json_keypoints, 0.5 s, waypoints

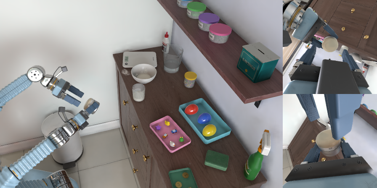R 330 -322 889, 93 -36 -5, -17 -56 81, 66. L 335 -257 935, 2 -83 -56, 92 24 -32, 88. Camera -472 -723 1804, 71 14 -69, 20 -98 1
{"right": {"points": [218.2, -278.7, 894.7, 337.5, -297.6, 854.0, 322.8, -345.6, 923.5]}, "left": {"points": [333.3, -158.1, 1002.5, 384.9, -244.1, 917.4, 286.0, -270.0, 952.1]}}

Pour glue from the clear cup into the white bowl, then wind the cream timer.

{"right": {"points": [218.0, -278.7, 895.1, 336.5, -300.7, 859.0, 323.4, -342.7, 919.9]}, "left": {"points": [333.5, -165.4, 998.1, 383.7, -251.7, 913.3, 287.6, -277.0, 947.1]}}
